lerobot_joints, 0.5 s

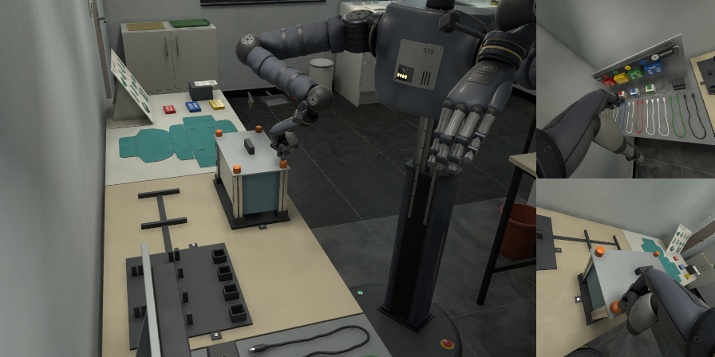R joints 74 53 -107 137 49 -113 162, 345 -271 1016, 3 0 -100, 27 -96 1, 0, tips 21 44 81, 19 39 120, 6 43 74, -10 40 66, -22 39 60. L joints 99 58 -72 92 75 -84 33, 595 330 1326, 0 0 -100, -100 0 0, 96, tips 15 12 123, 21 -106 124, 4 -106 125, -13 -107 122, -28 -104 102. Torso joints 850. Base. Camera 1278 596 1638, -63 -62 -48, -70 71 1
{"right_j1.pos": 73.6, "right_j2.pos": 52.5, "right_j3.pos": -106.8, "right_j4.pos": 136.6, "right_j5.pos": 48.7, "right_j6.pos": -113.1, "right_j7.pos": 162.5, "right_grip.pos": 0, "right_thumb_x.pos": 20.9, "right_thumb_y.pos": 44.1, "right_thumb_z.pos": 80.5, "right_index_x.pos": 18.9, "right_index_y.pos": 39.0, "right_index_z.pos": 120.1, "right_middle_x.pos": 6.3, "right_middle_y.pos": 43.4, "right_middle_z.pos": 74.4, "right_ring_x.pos": -10.0, "right_ring_y.pos": 40.0, "right_ring_z.pos": 66.3, "right_little_x.pos": -22.1, "right_little_y.pos": 38.5, "right_little_z.pos": 59.6, "left_j1.pos": 99.0, "left_j2.pos": 58.1, "left_j3.pos": -72.3, "left_j4.pos": 92.4, "left_j5.pos": 75.3, "left_j6.pos": -84.2, "left_j7.pos": 32.8, "left_grip.pos": 100, "left_thumb_x.pos": 15.1, "left_thumb_y.pos": 12.0, "left_thumb_z.pos": 123.1, "left_index_x.pos": 21.1, "left_index_y.pos": -105.7, "left_index_z.pos": 124.2, "left_middle_x.pos": 4.0, "left_middle_y.pos": -106.2, "left_middle_z.pos": 125.3, "left_ring_x.pos": -12.5, "left_ring_y.pos": -106.9, "left_ring_z.pos": 121.6, "left_little_x.pos": -28.1, "left_little_y.pos": -104.4, "left_little_z.pos": 102.2, "t1.pos": 850.4, "forward.pos": 0.0, "left.pos": 0.0, "turn_left.pos": 0.0}

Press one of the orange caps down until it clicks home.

{"right_j1.pos": 77.3, "right_j2.pos": 53.0, "right_j3.pos": -104.6, "right_j4.pos": 137.4, "right_j5.pos": 54.7, "right_j6.pos": -114.8, "right_j7.pos": 161.0, "right_grip.pos": 0, "right_thumb_x.pos": 20.9, "right_thumb_y.pos": 44.2, "right_thumb_z.pos": 80.6, "right_index_x.pos": 15.0, "right_index_y.pos": 57.5, "right_index_z.pos": 126.8, "right_middle_x.pos": 6.3, "right_middle_y.pos": 43.4, "right_middle_z.pos": 74.3, "right_ring_x.pos": -9.9, "right_ring_y.pos": 40.4, "right_ring_z.pos": 66.6, "right_little_x.pos": -21.9, "right_little_y.pos": 38.6, "right_little_z.pos": 60.2, "left_j1.pos": 99.1, "left_j2.pos": 58.2, "left_j3.pos": -72.3, "left_j4.pos": 92.5, "left_j5.pos": 75.4, "left_j6.pos": -84.4, "left_j7.pos": 32.8, "left_grip.pos": 100, "left_thumb_x.pos": 15.1, "left_thumb_y.pos": 12.0, "left_thumb_z.pos": 123.1, "left_index_x.pos": 21.1, "left_index_y.pos": -105.7, "left_index_z.pos": 124.2, "left_middle_x.pos": 4.0, "left_middle_y.pos": -106.2, "left_middle_z.pos": 125.3, "left_ring_x.pos": -12.5, "left_ring_y.pos": -106.9, "left_ring_z.pos": 121.6, "left_little_x.pos": -28.1, "left_little_y.pos": -104.4, "left_little_z.pos": 102.2, "t1.pos": 850.0, "forward.pos": 0.0, "left.pos": 0.0, "turn_left.pos": 0.1}
